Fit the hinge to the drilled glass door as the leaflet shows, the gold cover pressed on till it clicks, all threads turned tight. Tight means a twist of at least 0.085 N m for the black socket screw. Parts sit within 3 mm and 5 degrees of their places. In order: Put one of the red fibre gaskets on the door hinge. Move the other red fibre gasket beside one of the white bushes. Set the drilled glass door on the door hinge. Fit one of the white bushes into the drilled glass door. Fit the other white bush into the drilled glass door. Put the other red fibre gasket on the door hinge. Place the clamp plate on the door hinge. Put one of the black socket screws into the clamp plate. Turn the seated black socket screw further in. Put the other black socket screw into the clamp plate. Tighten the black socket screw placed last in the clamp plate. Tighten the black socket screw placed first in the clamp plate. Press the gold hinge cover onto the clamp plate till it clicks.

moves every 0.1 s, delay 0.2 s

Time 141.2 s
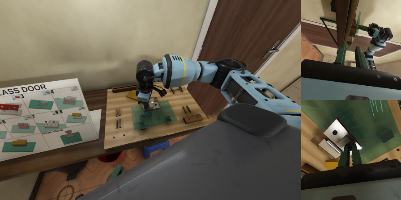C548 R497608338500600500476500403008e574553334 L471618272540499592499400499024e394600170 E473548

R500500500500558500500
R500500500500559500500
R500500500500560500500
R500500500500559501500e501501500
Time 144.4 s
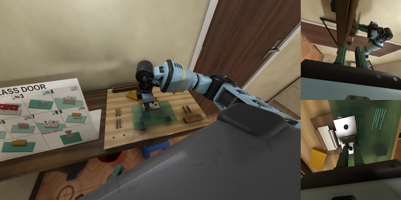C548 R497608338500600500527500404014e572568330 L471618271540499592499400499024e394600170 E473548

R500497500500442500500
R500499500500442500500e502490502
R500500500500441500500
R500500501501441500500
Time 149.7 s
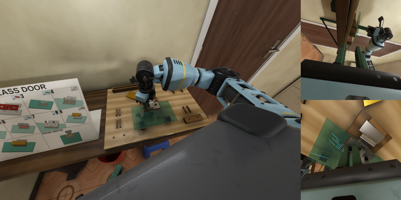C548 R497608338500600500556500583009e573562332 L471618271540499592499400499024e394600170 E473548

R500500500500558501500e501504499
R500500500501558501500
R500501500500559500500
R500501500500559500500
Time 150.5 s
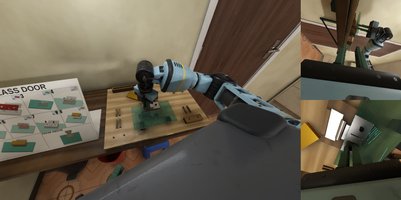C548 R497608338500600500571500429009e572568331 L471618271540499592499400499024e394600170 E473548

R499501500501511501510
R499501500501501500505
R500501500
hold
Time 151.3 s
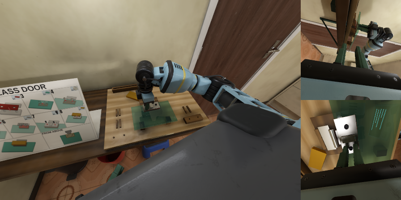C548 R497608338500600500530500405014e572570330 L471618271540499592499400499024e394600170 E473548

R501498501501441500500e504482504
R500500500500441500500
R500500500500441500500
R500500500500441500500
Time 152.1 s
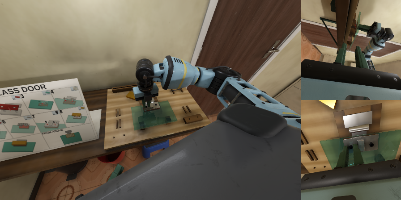C548 R497606338500600500591500540014e573560332 L471618272540499592499400499024e394600170 E473548

R500500500500442500500
R500500500500442500500e501492502
R500500500500441500500
R500500500500441500500
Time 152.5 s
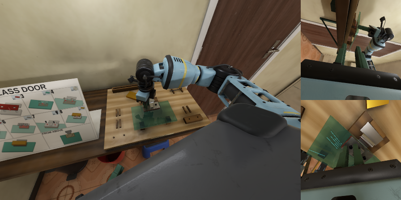C548 R497606338500600500527500596014e573559333 L471618272540499592499400499024e394600170 E473548

R500499500500441500500
R500500500500440500500
R500500500500441500500
R500500500500441500500
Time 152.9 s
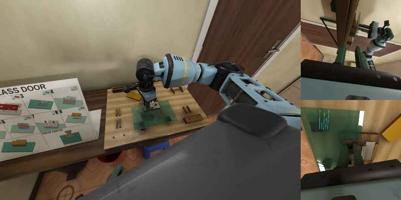C548 R497606338500600500442500582014e574556333 L471617271540499592499400499024e394600170 E473548

R500500500501441500500
R500500500501442500500e500493501
R500500500500442500500
R500500500500441500500
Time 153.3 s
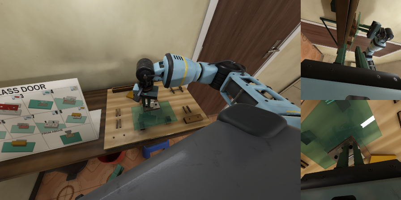C548 R497606338500600500400500506014e574555333 L471617271540499592499400499024e394600170 E473548

R500500500500441499500
R500500500500441499500
R500501500500447500500
R500505500500468500500
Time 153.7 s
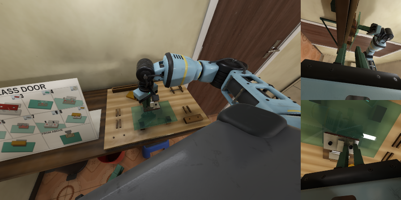C548 R497606338500600500432500427014e574553334 L471617271540499592499400499024e394600170 E473548

R500507500500489500500
R500506500
R500502500
hold
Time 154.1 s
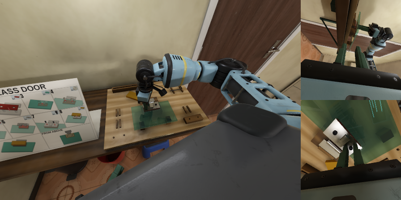C548 R497608338500600500476500403014e574553334 L471617271540499592499400499024e394600170 E473548

hold
R500501500500500500486
hold
hold
hold
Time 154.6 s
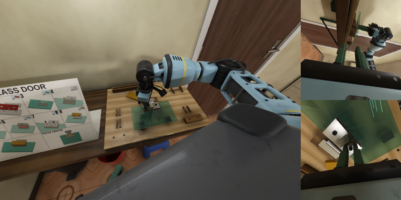C548 R497608338500600500476500403012e574553334 L471617271540499592499400499024e394600170 E473548

R500501500500506500500
R500501500500526500500
R500501500500545500500e500501499
R500501500500554500500
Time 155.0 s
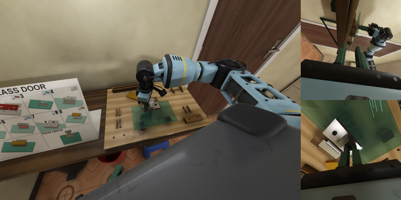C548 R497608338500600500473500404008e574553334 L471617271540499592499400499024e394600170 E473548

R500501500500555500500
R500501500500555500500
R500501500500554500500
R500501500500554501500
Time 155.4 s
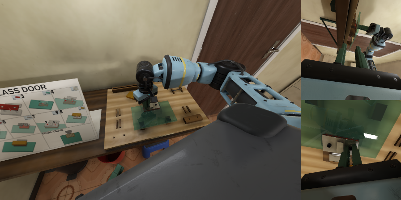C548 R497608338500600500415500448008e574555334 L471618272540499592499400499024e394600171 E473548

R500501500500554501500e501501500
R500501500500555500500
R500501500500555500500
R500501500500555501500
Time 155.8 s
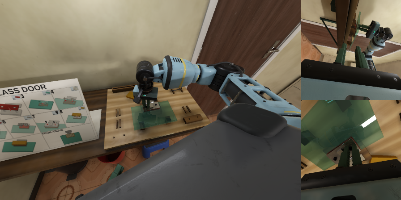C548 R497608338500600500403500526008e574556333 L471618272540499592499400499024e394600170 E473548

R500501500500555500500
R500501500500555500500
R500501500501555501500
R500501500500555500500
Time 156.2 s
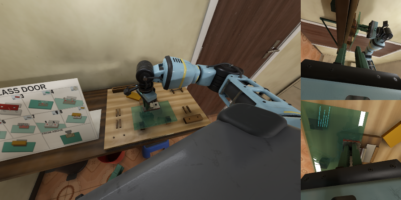C548 R497608338501600500453501588008e573558333 L471618272540499592499400499024e394600170 E473548

R500501500500555500500
R500501500500555500500e500501500
R500501500500554500500
R500501500500555500500
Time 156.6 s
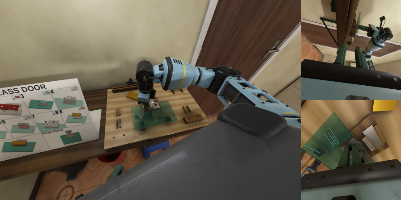C548 R497608338500600500533500594008e573560332 L471618272540499592499400499024e394600170 E473548

R500501500500555500500
R500501500500554501500
R500501500500555501500
R500500500500495500500
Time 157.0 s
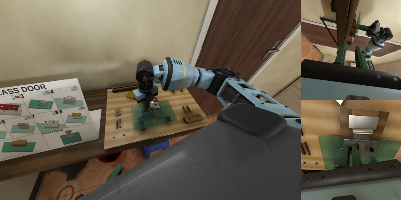C548 R497608338500600500591500540008e573562332 L471618271540499592499400499024e394600170 E473548

hold
hold
hold
hold
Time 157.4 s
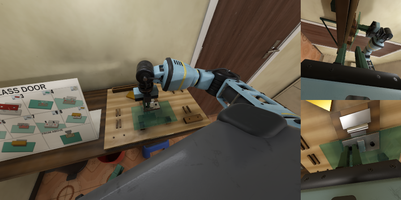C548 R497608338500600500597500523008e573562332 L471618271540499592499400499024e394600170 E473548

R500500500500521500500
R500500500500542500500
R500500500500550500500
R500500500500551500500
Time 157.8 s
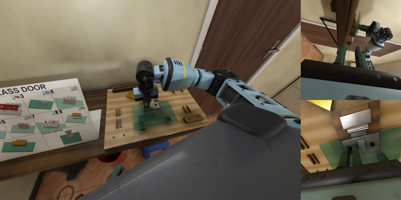C548 R497608338500600500599500513008e573563332 L471618271540499592499400499024e394600170 E473548

R500500500500551500500
R500500500500546500500e500503499
R500500500500529500500
R500500500500511500500
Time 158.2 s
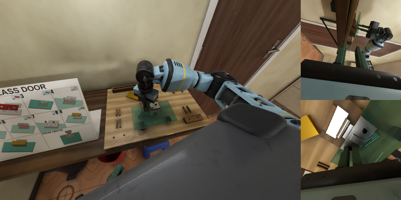C548 R497608338500600500581500442009e573566331 L471618271540499592499400499024e394600170 E473548

hold
hold
R500500500500500500510
R500500500500497500508
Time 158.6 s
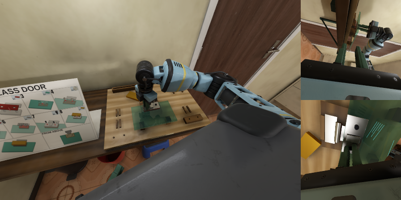C548 R497608338500600500563500423008e572566331 L471618271540499592499400499024e394600170 E473548

R501499500500480500500
R501497500500462500500
R501497500500455500500
R502497501500454500500
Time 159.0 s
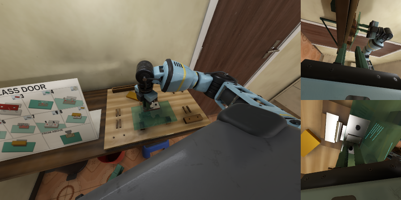C548 R497608338500600500573500431016e573566331 L471618271540499592499400499024e394600170 E473548

R503497502500453500500
R503496503500452500500
R504496504501452499500
R503497504501453499500
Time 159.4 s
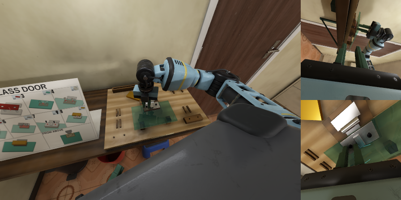C548 R497607338500600499600500493016e574563332 L471618272540499592499400499024e394600171 E473548

R502497501501453500500
R502497500500452500500
R504498500500452500500e505492501
R506500502500453500500e507492501
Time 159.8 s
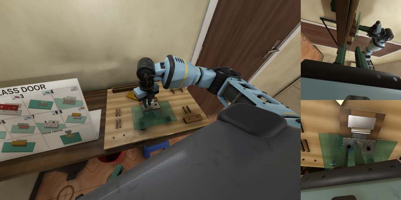C548 R498605339500600500580500560016e574561332 L471618271540499592499400499024e394600170 E473548

R507500502500453500500
R507500502500453500500
R507499502500452500500
R507500501500453500500
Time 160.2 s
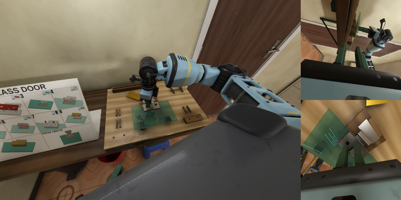C548 R500605339500600500521500598016e577558332 L471618271540499592499400499024e394600170 E473548

R507500501500453500500
R507500502500453500500
R507500502500452500500
R507500502500453500500
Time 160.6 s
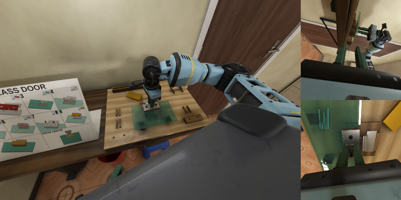C548 R503604340500600500452500587016e580556332 L471617271540499592499400499024e394600170 E473548

R506500501500453500500
R504500501500453500500e504494500
R504500501500452500500e503494500
R503500501500452500500e503496499
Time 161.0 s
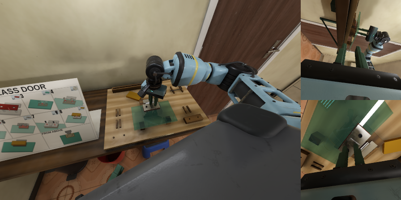C548 R506604340500600500406500535016e583556331 L471617271540499592499400499024e394600170 E473548

R503500500500453500500
R503500501500453500500
R504501501500453500500
R504500501500453500500
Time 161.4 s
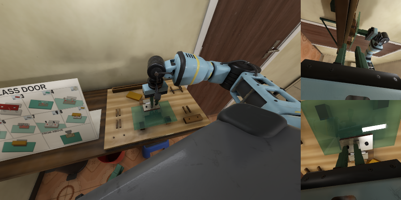C548 R508605341500600500407500464016e584554331 L471618272540499592499400499024e394600170 E473548

R504500501500453500500
R503500501501456500500
R502500501501473500500
R500500500500491500500
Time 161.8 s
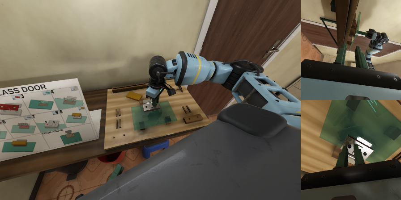C548 R509605341500600499453499412016e586553331 L471618272540499592499400499024e394600170 E473548

hold
R500500500500500500500
hold
R500500500500500500497
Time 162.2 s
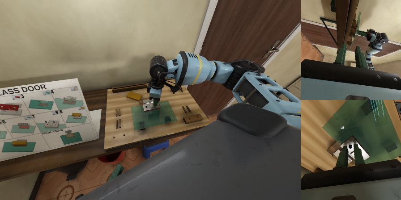C548 R510605341500600500476500403016e586553331 L471618272540499592499400499024e394600170 E473548

R500501500
R501502501
R501505501
R500506500
R500505500
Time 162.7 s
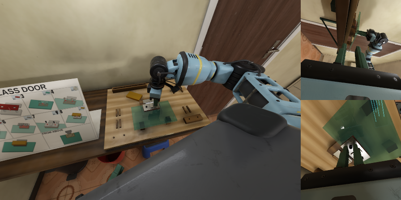C548 R510606342500600500476500403013e587553331 L471618272540499592499400499024e394600170 E473548

R500502500
hold
hold
R500500500500500500487
hold
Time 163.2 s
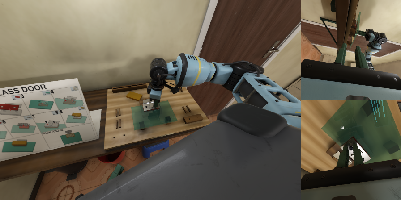C548 R510607342500600500476500403013e587554331 L471618272540499592499400499024e394600170 E473548

hold
hold
R500500500500514500500
R500500500500537500500e500498501
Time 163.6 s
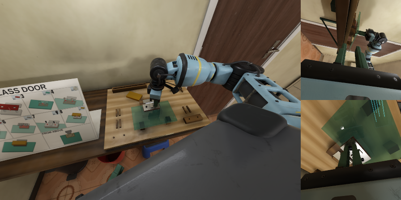C548 R510607342500600500476500403009e587554331 L471618272540499592499400499024e394600170 E473548

R500500500500553500500
R500500500499558500500
R500500501499559500500
R500500501500559500500
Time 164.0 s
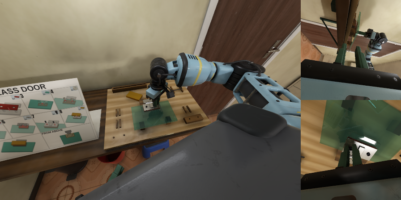C548 R510607341500600500426500432009e587554331 L471617271540499592499400499024e394600170 E473548

R500500501500559500500
R500500501500559500500e500501499
R500500501500559500500
R501500501500558500500
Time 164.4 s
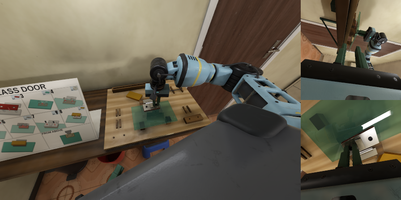C548 R510607341500600499401500515009e587556330 L471617271540499592499400499024e394600170 E473548

R501500501500558500500
R501500501500559499500
R501500501500560499500e500501500
R501500501500559500500
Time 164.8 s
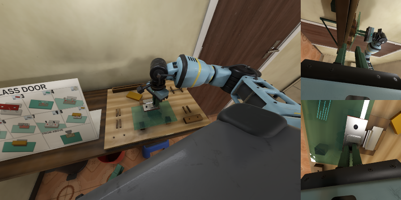C548 R510607342500600500448500586009e587557330 L471618272540499592499400499024e394600170 E473548

R501500500500559500500
R501500500500558500500
R501500500499559500500
R501500500499559500500
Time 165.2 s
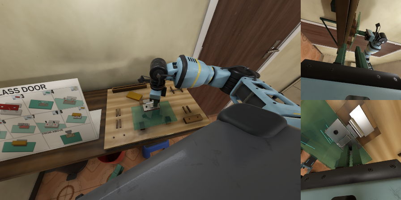C548 R510607342500600500534500594009e586559330 L471618272540499592499400499024e394600170 E473548

R501500500500559500500e500501500
R501500500500558499500
R501500500499559499500
R501500500499559500500
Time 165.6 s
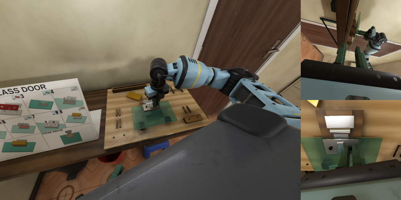C548 R510607342499600500594501533009e586560329 L471618272540499592499400499024e394600170 E473548

R500500500500559500500
R500500500500559500500
R500500500500558500500e499502500
R500500500499558500500
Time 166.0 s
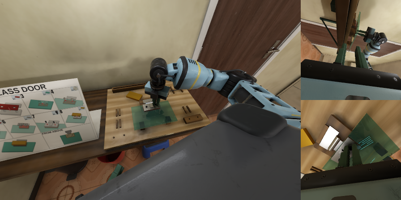C548 R510607342500600500585500447009e586563329 L471618272540499592499400499024e394600170 E473548

R500500500499545500500
R500500500500523500500
R500500500500506500510
R500500500500500500505
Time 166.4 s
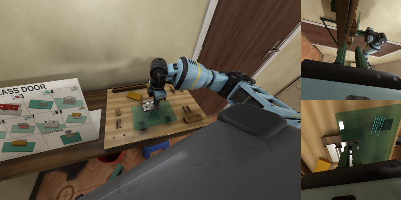C548 R510607341500600500529500404009e586564329 L471618271540499592499400499024e394600170 E473548

hold
hold
R500498500500487500500
R500495500500464500500
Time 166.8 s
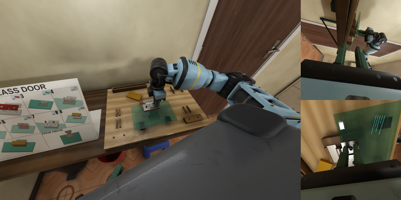C548 R510607341500600500527500404014e586564329 L471618271540499592499400499024e394600170 E473548

R500495500500447500500
R500497500501442500500
R500499500501441500500
R500500500500441500500e501493501
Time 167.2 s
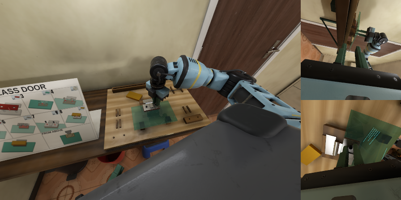C548 R510606341500600499575500434014e585563329 L471618271540499592499400499024e394600170 E473548

R500500500500441500500
R500500500500442500500
R500501500500441500500
R500500500500441501500
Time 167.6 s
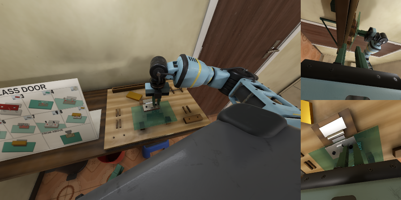C548 R510606342500600500599500517014e586560330 L471618272540499592499400499024e394600170 E473548

R500500500500440501500
R500499500501441500500
R500499500501441500500e501493502
R500500500500442500500
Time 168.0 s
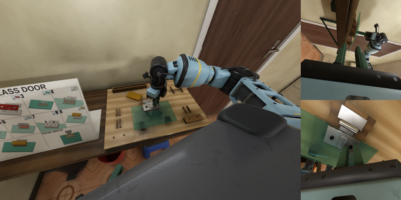C548 R510606341500600499549501587014e586559330 L471618272540499592499400499024e394600170 E473548

R500500500500442500500
R500500500500441500500
R500501500500442500500
R500500501500441500500
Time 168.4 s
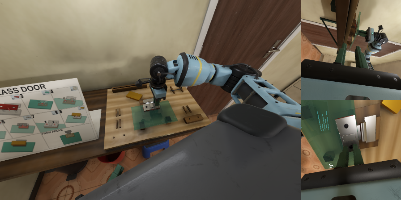C548 R510605341500600500464500593014e586557330 L471617271540499592499400499024e394600170 E473548

R500499501500441501500e501494500
R500500500500441501500
R500500499501442500500
R500501499500442500500
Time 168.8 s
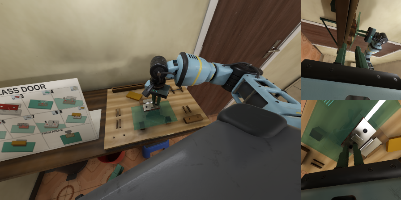C548 R510605342499600500405500530014e586556330 L471618272540499592499400499024e394600170 E473548

R500500500500441500500
R500500500500442500500
R500500500501442500500e500494501
R500500500501441500500
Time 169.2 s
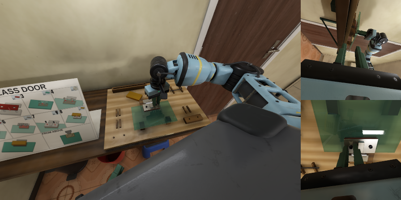C548 R510606341500600499416499446014e587555330 L471618271540499592499400499024e394600170 E473548

R500501500500454500500
R500505500500478500500
R500506500
hold
